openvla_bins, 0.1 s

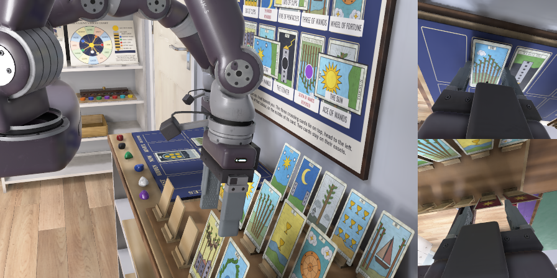R 15 115 663, -12 95 30, 32 32 -89, 76. L 11 -5 1346, -3 94 33, 32 32 -89, 70. Base. Camera 481, 2 -94 -34

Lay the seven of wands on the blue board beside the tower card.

128 131 129 128 128 128 205 128 128 128 128 128 128 186 128 128 128
